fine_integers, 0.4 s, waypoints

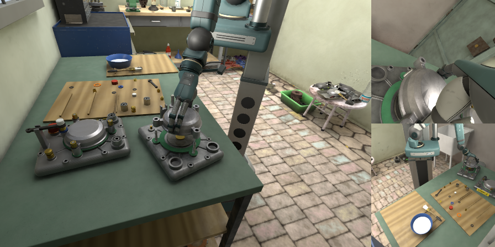R 79 537 910, 8 10 -99, -4 99 10, 96, tips 15 -17 121, 22 110 122, 4 111 124. Base. Camera -83 996 1251, 25 -77 -59, -94 -35 6
7932,53694,91046,-522,30581,1570,9600,1515,-1692,12102,2171,11048,12154,446,11064,12383,0,0,0

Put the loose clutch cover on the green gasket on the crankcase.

8014,53836,90488,-357,30592,1682,9600,1318,1171,12419,1957,7620,12636,601,8922,12564,-55,0,-2
